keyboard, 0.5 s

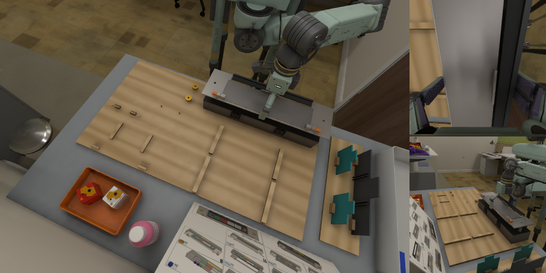R 225 526 373, -3 100 -6, 38 6 92, 119. Base. Camera 624, 3 90 42, 100 -4 0

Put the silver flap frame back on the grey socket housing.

> a1 f12 x5
